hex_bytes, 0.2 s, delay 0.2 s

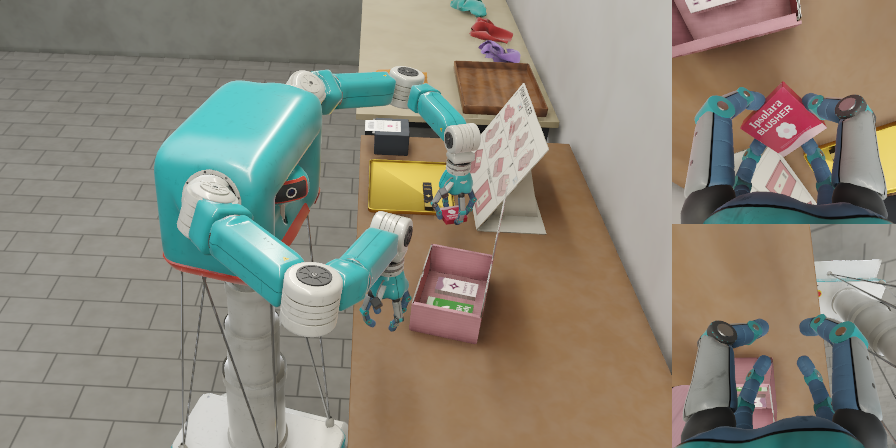R 124 1024 1164, 1 100 -1, -46 1 89, 44, tips 0 -29 124, 29 0 123, 0 29 123, -29 0 124. L 319 1044 1589, 0 100 -1, -96 -1 -28, 52, tips 0 31 123, 32 0 123, 0 -34 122, -33 0 122. Base. Camera 1174, 1 56 83, 100 -2 0

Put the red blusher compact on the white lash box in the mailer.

800800800800800800A6B800800800800800800800800800800800800AA18367F48167F2A8DB51800800800800800800800800800800800800800800800
